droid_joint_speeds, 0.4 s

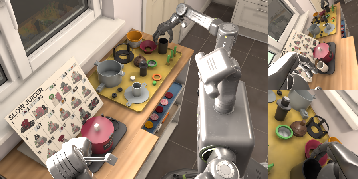R joints 98 109 -94 67 123 -68 -64, 264 -717 881, 0 0 -100, 97 25 0, 66, tips 15 6 125, 24 88 126, 6 87 125, -10 40 66, -21 39 60. L joints 102 49 -48 81 114 -107 -32, 461 259 1154, 0 0 -100, -20 98 0, 30, tips 15 -25 124, 24 -69 125, 6 -69 125, -10 -40 66, -21 -39 60. Torso joints 220. Base. Camera 261 667 1957, 8 -67 -74, -99 -13 0

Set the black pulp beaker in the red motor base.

[0.00, 0.00, 0.00, 0.00, 0.00, 0.00, 0.00, 0.44, 0.000, 0.013, 0.000, 0.000, -0.016, 0.000, 0.000, -0.018, 0.000, 0.000, 0.000, 0.000, 0.000, 0.000, 0.000, 0.00, 0.00, 0.00, 0.00, 0.00, 0.00, 0.00, 0.69, 0.000, 0.000, 0.000, 0.000, 0.000, 0.000, 0.000, 0.000, 0.000, 0.000, 0.000, 0.000, 0.000, 0.000, 0.000, 0.000, 0.000, 0.000, 0.000]
